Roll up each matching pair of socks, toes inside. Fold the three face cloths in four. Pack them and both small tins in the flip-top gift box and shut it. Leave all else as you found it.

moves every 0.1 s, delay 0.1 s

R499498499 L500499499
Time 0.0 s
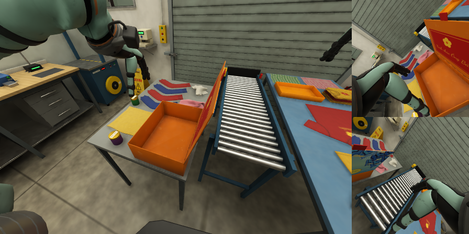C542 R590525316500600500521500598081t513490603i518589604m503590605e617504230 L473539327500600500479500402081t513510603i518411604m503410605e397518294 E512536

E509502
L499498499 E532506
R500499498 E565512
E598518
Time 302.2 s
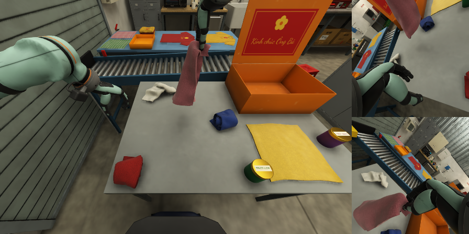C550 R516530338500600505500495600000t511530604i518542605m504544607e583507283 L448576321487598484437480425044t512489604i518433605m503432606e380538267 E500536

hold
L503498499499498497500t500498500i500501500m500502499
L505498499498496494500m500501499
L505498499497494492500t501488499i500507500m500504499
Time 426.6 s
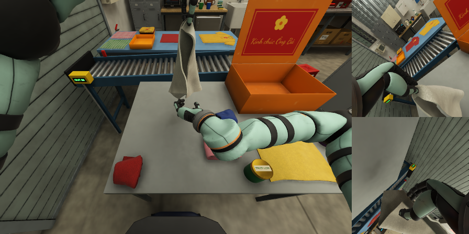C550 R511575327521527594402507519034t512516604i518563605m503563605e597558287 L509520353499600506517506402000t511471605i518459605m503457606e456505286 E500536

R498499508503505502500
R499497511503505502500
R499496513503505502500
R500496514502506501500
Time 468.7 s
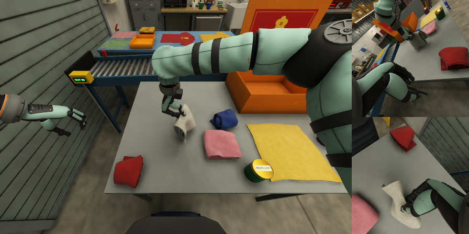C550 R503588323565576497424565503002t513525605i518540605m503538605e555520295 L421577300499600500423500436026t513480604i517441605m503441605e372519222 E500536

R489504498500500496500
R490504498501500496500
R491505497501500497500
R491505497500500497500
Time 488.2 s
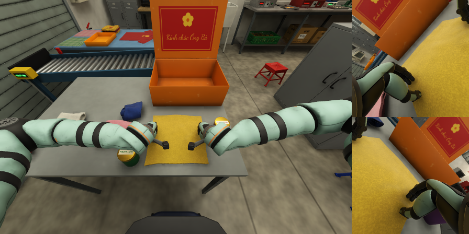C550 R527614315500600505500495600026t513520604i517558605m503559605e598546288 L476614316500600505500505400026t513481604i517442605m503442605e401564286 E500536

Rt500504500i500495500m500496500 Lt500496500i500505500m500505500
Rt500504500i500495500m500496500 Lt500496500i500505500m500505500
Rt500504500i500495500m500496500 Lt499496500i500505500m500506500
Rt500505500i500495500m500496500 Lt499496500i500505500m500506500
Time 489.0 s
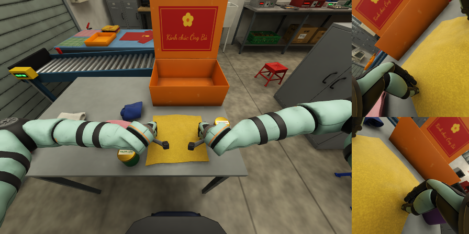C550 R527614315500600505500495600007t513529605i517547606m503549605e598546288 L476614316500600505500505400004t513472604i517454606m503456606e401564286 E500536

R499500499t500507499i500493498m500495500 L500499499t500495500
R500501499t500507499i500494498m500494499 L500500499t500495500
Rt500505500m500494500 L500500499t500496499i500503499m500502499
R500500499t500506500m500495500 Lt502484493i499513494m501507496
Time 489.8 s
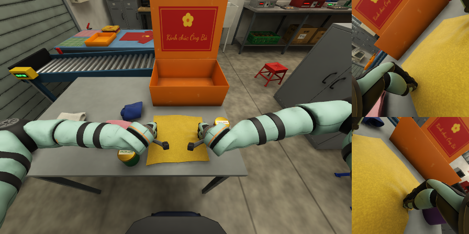C550 R527615316500600505500495600000t512536605i518542605m503539606e597547288 L476615316500600505500505400000t511461602i518462604m504462604e401565286 E500536

R501501500t507541474i496472483m502486491 L501500500t507469479i497522486
hold
Rt507536476i496476484 Lt507468478i496522485
L500499499
R500501499 L500500499
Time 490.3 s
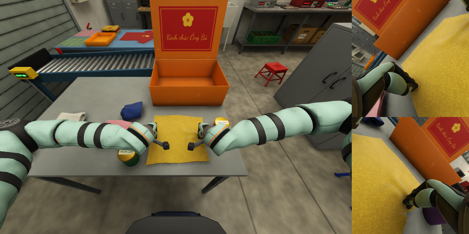C550 R527615316500600505500495600000t511543603i518538604m503536604e597547288 L476615316500600505500505400000t511461602i517464603m504462604e402565286 E500536

hold
R500501498
L500500499
hold
Rt508529479m501493495 L500500499
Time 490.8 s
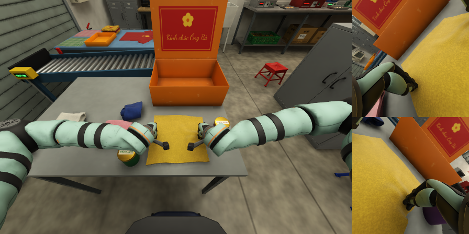C550 R527616316500600505500495600000t511547602i518537604m504532602e597548288 L476616316500600505500505400000t511461602i518464603m504462604e401565286 E500536

R500501499
Lm501512493
hold
hold
R500501499 L500501499
hold
R500502498 L500500499
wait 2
R500501498
L500501499
hold
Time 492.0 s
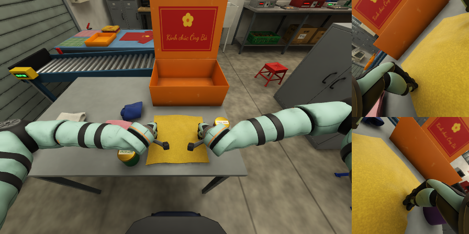C550 R527616316500600505500495600000t510549601i517536603m504532601e597548288 L476616317500600505500505400000t511461602i518464603m504462604e401566286 E500536

hold
R500502499 L500500499
hold
L500501499
hold
R500501498
hold
L500500499
R500502499
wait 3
R500498498 L500497499
R500495498 L499494498
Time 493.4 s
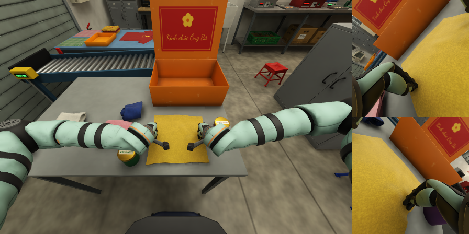C550 R527616316500600505500495600000t510549601i517535603m504532601e597548288 L476616317500600505500505400000t511461602i518464603m504462604e401566286 E500536

R500492498 L499492498
R500491498 L499492499
Ri496479486m501493496 L500494499
L500497499
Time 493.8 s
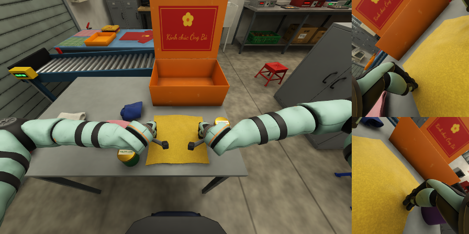C550 R527614315500600505500495600000t510550601i517535603m504532601e598546288 L475613316500600505500505400000t511460602i518464603m504462604e401564286 E500536

R499499499500501500500
Rt502487504i500505502m499510503 Lt503488495i499505497m500502498
R500498499
hold
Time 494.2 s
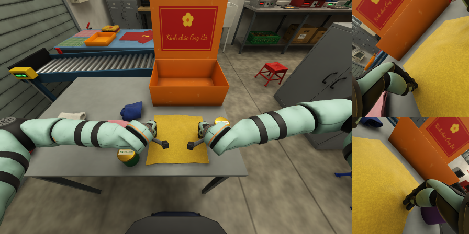C550 R526614315500600505501495600000t511549601i518537604m504532602e597546288 L475613316500600505500505400000t511460602i518464603m504462604e401564286 E500536

Rt501495502i500498499m499507504 Lt505474484i497517491m501508495
Rt501498501i500496499m499506504 Lt503481489i498512494m501506497
Rt500494502i501500500m498509505 Lt502487492i498509496m500502498
Rt499478504i502514503m498522507 Lt500507500i502489503m499486503
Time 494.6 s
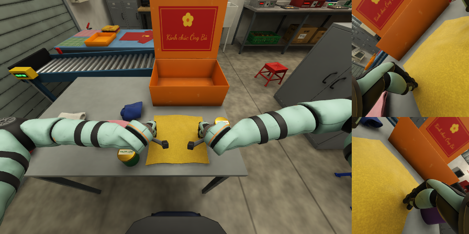C550 R527613315500600505501495600000t511546601i519540605m504534601e597546288 L475613316500600505500505400000t511459602i517462604m504460604e401564286 E500536

Rt499462504i502532503m496538506 Lt500533503i503470505m498469504
Rt497455503i502538501m497541505 Lt499544502i504459503m499465503
Rt498460501i500528500m500530502 Lt501536501i502469501m500473499
Rt500480498i498514498m502516498 Li501481497m501485497
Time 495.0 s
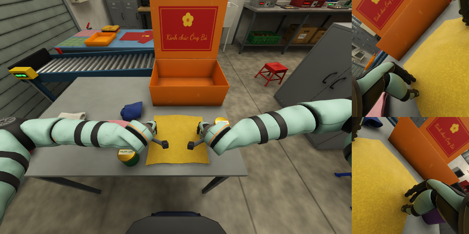C550 R527613315500600505501495600036t511518606i521567608m501565607e597546288 L475613316500600505500505400037t509485605i519436609m501433608e401564286 E500536

Rt502491499 Lt502506499i500492498m501494498
Ri498502499m501504499 Li499493498m501498499
Ri499501499 Lt501500500
Lt501500500
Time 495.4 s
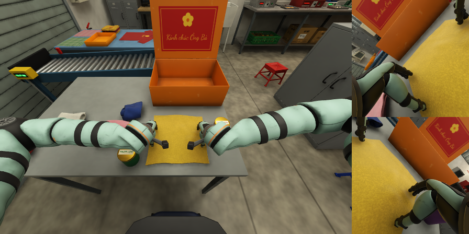C550 R527613315500600505501495600070t512498604i519581606m503580605e597546288 L475613316500600505500505400070t511502604i519421607m503419606e401564286 E500536

Li500496499
Rt501500501i499500500 Lt501500501i499497499m501500500
L501498499
Li500498498
Rt500501500 Li500497498
Li500497498
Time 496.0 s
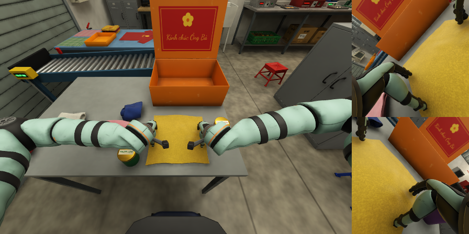C550 R527613315500600505501495600070t513498605i518581606m503580605e597546288 L476613316500600505500505400070t512502605i517421607m504419606e401564286 E500536

Li500497498
R501498499 Li500497498
Li500496498
L501498499i500496498
Li500496498
hold
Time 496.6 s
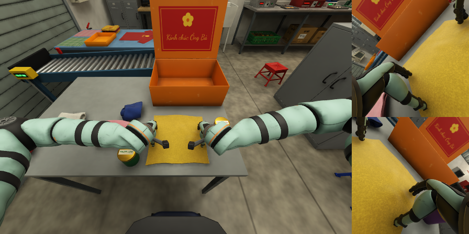C550 R527613315500600505501495600070t513498605i518581606m503580605e598546288 L476613316500600505500505400070t512502605i517421607m504419606e401564286 E500536

Li501496498
Li501496498
L501499498i500497498
Li500497498
Li500497498
L500498499i500496498
Li500496498
R501498499 Li500496498
hold
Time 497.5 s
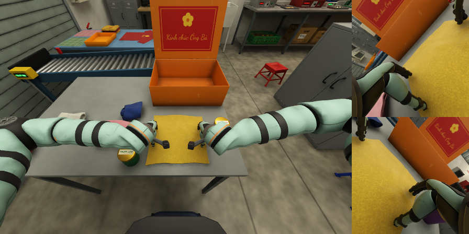C550 R527613315500600505501495600070t513498605i518581606m503580605e598546288 L476613316500600505500505400070t512502605i517421607m504419606e402564286 E500536

hold
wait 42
R499501500 L501501499
R498503501499500500500 L501503500499500500500
R498504501498500500500 L501504500498500500500
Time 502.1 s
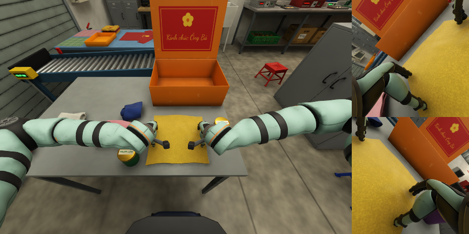C550 R527614315500600505501495600070t513498605i518581606m503580605e598546288 L476613316500600505500505400070t512502605i517421607m504419606e402564286 E500536

R498503501 L501504499
R499501500
R500500500500500500500 Lt501491501i500499500m500503500
Lt501478500i500507501m500507499
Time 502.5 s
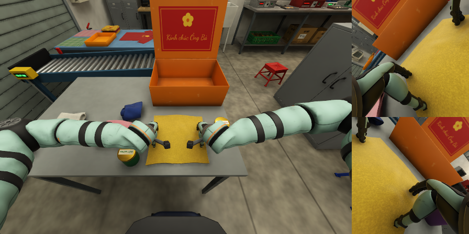C550 R526615316500600503500497600070t512498605i518581606m503580605e597547288 L477615316500600503500503400070t512502605i517420607m504419606e402565287 E500536

Rt501501500 Lt502467497i500516501m500511499
Rm501500500 Lm500509499
Rt502501500 L500500500500500500500t501484496i500513497m500512499
R500499499 Lt500496498m500510499
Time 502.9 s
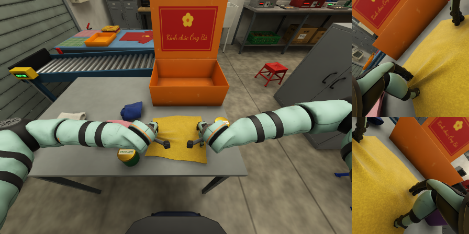C550 R526615316500600503500497600071t512497604i518581606m503580605e597547289 L477615316500600503500503400027t514472603i517434608m504430605e402565287 E500536

Rt501506500i500497499m500495500 Lt501483493i500520493m500520497
R500500499 L499500499t503473486i500525491m500520496
R500501499t500506500i500496500m500495500 L500500499t503475486
Rt500507500i500494500m500495500 L500500499t503477487i499519492m500512496
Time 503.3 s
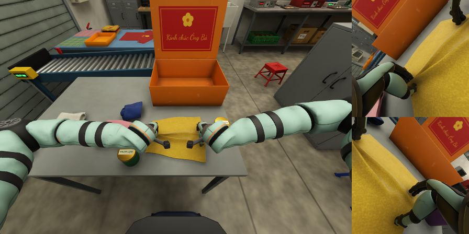C550 R526615316500600503500497600064t513501604i518577605m504577605e597547288 L477615316500600503500503400004t515463600i518446604m504447603e402565286 E500536

Rt500507500i500494500m500495500 L500501499t503476486i499520491m500512495
Rt500507500i500495500m500495500 Li499521491m501513496
Rt500506500i500495500m500495500 Lt503475485m501513495
Rt500506500i500495500m500495500 Li498522490m501513495
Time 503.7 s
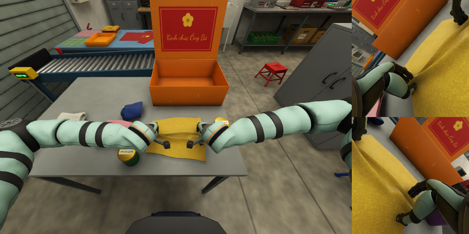C550 R526615316500600503500497600053t512506604i518571605m504572605e597547289 L477616317500600503500503400003t515462600i517446604m503448604e402565287 E500536

R501501500t500506500i500495500m500495500 Li501523490m501513495
Rt500506500i500495500m500495500 Lt503475484
Ri500495500m500495500 Lm501514494
Rt500505501i500495500m500495500 Lt502474484i500524490
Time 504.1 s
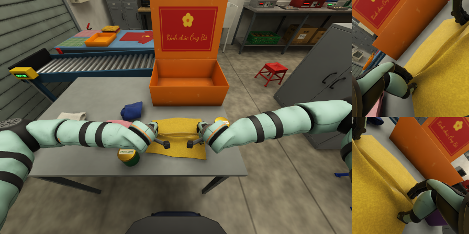C550 R526615317500600503500497600043t512510604i518566605m504566605e597547289 L477615317500600503500503400003t516462600i517446604m504449604e402565287 E500536

Rt501505501i500495500m500495500
R500502499i500495500m500495500
R500502499t500505500i500495500m500495500 Lt503473483i500524489m501514494
Rt501505500i500495500m500495500
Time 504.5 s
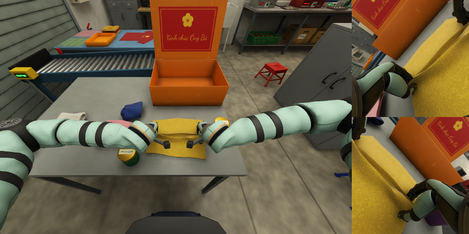C550 R526615317500600503500497600035t512513605i518560605m504560605e597547289 L477615317500600503500503400002t515463601i516446605m503449605e402565287 E500536

R501501500t501506500i500495500m500495500 L500502499
Rt501506500i500495500m500495500 Lm500515493
Rt501506500i500495500m500495500
Rt500507500i500495500m500495500
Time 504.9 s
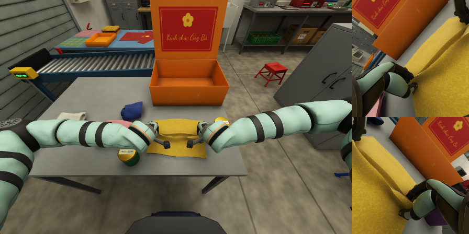C550 R526615317500600503500497600025t512517605i518554605m504554605e597547289 L477615317500600503500503400002t517463601i520446605m505449605e402565287 E500536

Rt500507500i500494500m500495500 L500501499
Rt500507500i500494500m500495500
Rt500507499i500494499m500495500
Rt500507499i500493499m499495500
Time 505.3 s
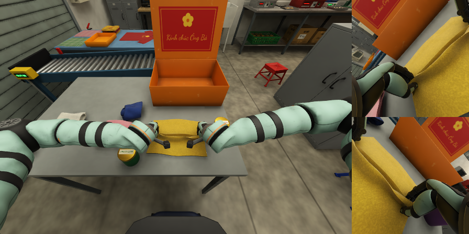C550 R526615317500600503500497600013t512523605i518548606m504548605e597547289 L477615317500600503500503400003t518463601i520446605m506449605e402565287 E500536

Rt500508499m499495500
Rt501503500i500494500m500495500
Ri500497500m500494500
Ri499499499m500494499
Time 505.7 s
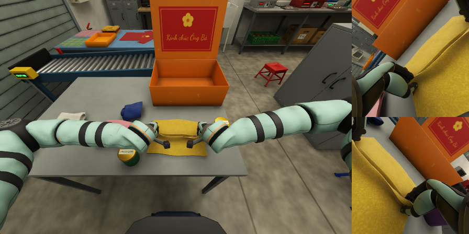C550 R526615317500600503500497600009t512523605i518545606m503544606e597547289 L477615317500600503500503400003t518463601i520447605m506449605e402565287 E500536

Rt502520494i498489496m501494497 L501502499
Rt504536485i497478489m501490493
Rt506546474i497472483m502486490 L500501499
Rt507544475m500487491
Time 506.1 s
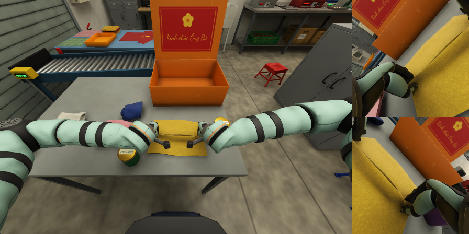C550 R526615317500600503500497600004t512525605i517540605m505541605e597547289 L477615317500600503500503400003t518463601i520446605m506449605e402565287 E500536

Ri497475484
Rt507543475m501486492
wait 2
Rt507544475m501485492
L500502499
hold
Ri496474484m501485491
R500502499
Ri496474483
Rt507545474 L501501499
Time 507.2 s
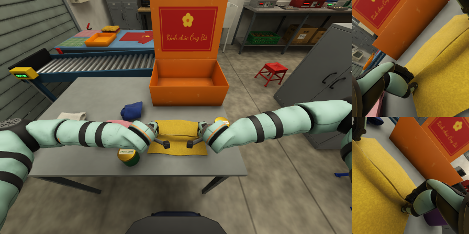C550 R526615317500600503500497600003t512525605i518540605m504540605e597547289 L476615317500600503500503400003t518463601i520447605m506449605e402565287 E500536

hold
L500502499
hold
L500501499
hold
hold
R501501499
hold
hold
L500502499
R501502500
L500501499
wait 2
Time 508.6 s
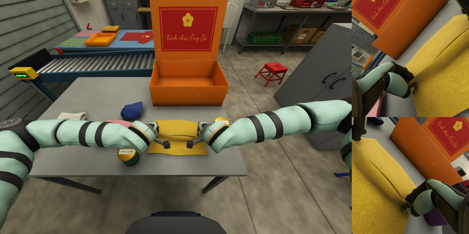C550 R526615317500600503500497600003t512525605i518540605m504540605e597547289 L477615317500600503500503400003t518463601i520447605m506449605e402565287 E500536

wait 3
R501498499 L500498499499500500500
R501495499499500500500 L500495499
R500491499 L500491499499500500500
R500487498499500500500 L500487498499500500500
R500486497t507545474 L500485497498500500500
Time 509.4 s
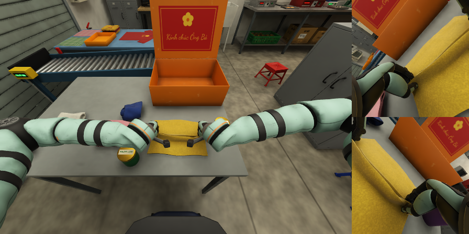C550 R526614316500600502500498600003t512525605i518540605m504540605e597546288 L477614316500600502500502400003t518463601i520447605m506449605e402564286 E500536

R500485497498500500500 L500485498
R500485498 L500485499498500500500
R500486499498500500500 L500486499
R500486499 L500485499498500500500
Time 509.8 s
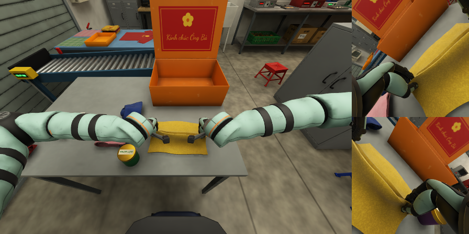C550 R526608316500600500501500600003t512525605i518540605m503540605e598541287 L476608316500600499500499400003t518463601i520447605m506449605e402559287 E500536

R500486498499500500500 L500486498t501472482
R500486498499499500500 L500487498499500500500
R500488499498499499500 L500488498499500500500
R500491499 L500490499499500500500
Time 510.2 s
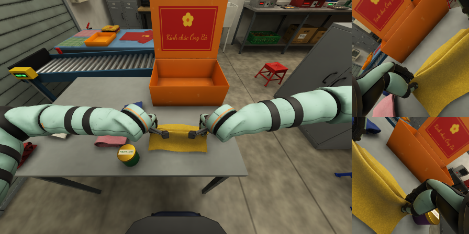C550 R526602315500600498500502600003t512525605i518540605m503540605e599537286 L476602315500600497500497400003t518463601i520447605m506449605e402555288 E500536

R499493499 L500493499
R500495499 L500496499
hold
hold
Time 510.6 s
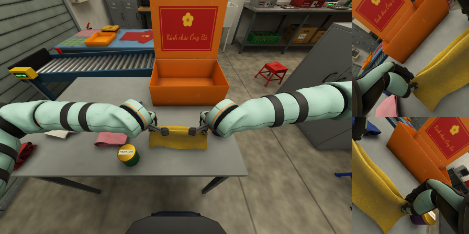C550 R526599315501600496500504600003t512525605i518540605m503540605e599535286 L477599315500600496499496400003t518463601i520447605m506449605e402553288 E500536

hold
hold
R500495497498500500500 L500495497498500500500
R500491495496500501500 L500490495496500499500
R500487494496500501500 L500487494495500500500
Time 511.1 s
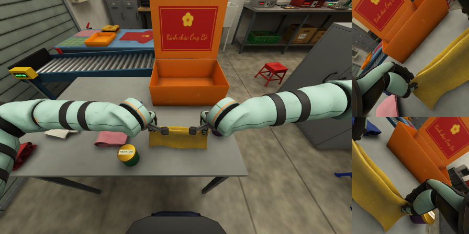C550 R527598315501600495500505600003t512525605i518540605m503540605e599534286 L477599315500600495499495400003t518463601i520447605m506449605e402552288 E500536

R500486493495500500500 L500486493495500500500
R501486493494500499500 L500486493494499500500t501471482
R500486493493500500500 L500486493493499500500
R500488492493500500500 L500488492493500500500
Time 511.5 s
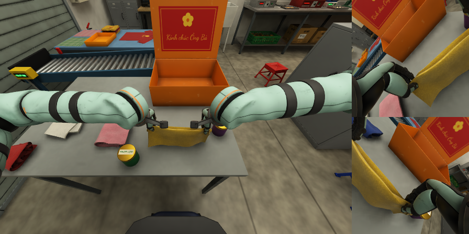C550 R527593312500599488500512599003t512525605i518540605m504540605e599530285 L476593312500599487500487401003t518464601i520447605m506450605e401547288 E500536

R500491491493500500500 L500490491493500500500i496524489
R500493490492500500500 L500493490492500500500m498515493
R500495488490500500500 L500495488490500500500t501470481
R500496487489500500500 L500496487489500500500i497524488m500515493
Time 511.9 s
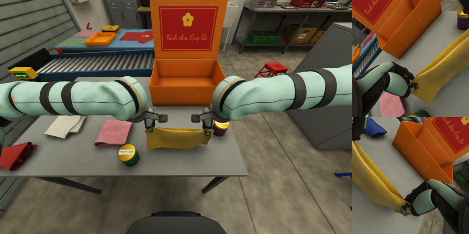C550 R527589308500597475500525597002t512525606i518539605m504540605e599527283 L477589308501597474500474403002t517464602i520448605m502452605e402543288 E500536

R500497486488500500500 L499497486488500500500t501469480
R500497485487500500500 L499497486488500500500t501469480i498525488
R500497486488500500500i496475484 L500497486488500500500
R500498489490500500500 L500498489490500500500
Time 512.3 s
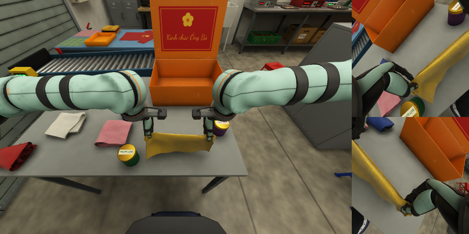C550 R527588301500591458500542591003t512524606i518539604m504539605e599525283 L476588301500591458500458409000t517464602i517447605m501455603e402540288 E500536

R501498491493500500500 L500498491493500500500t502469480
R501498494496500500500t507547473m502486491 L500498495496500500500
hold
R500499499 Li499526488m503511495
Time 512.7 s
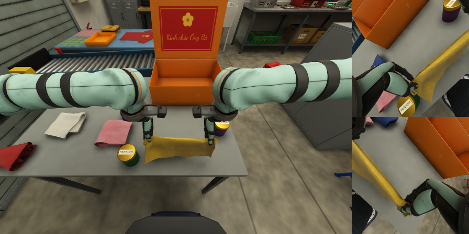C550 R527588298500587450500550587003t512524606i518539604m503539605e599525283 L476588298501587450499450413000t517463602i517447605m501455603e402539288 E500536

Ri496475483
Lt502468479
Li498526487m503511494
Rm502486492
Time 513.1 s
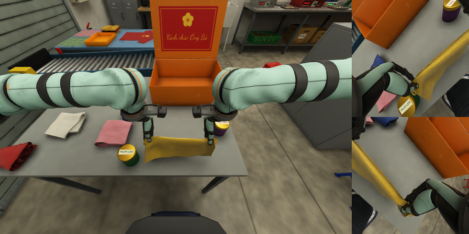C550 R527588298500586450500550586002t512524606i518539604m503539605e599525283 L476588298500586450499450414000t518464603i518448605m501456604e402539288 E500536

hold
hold
hold
hold
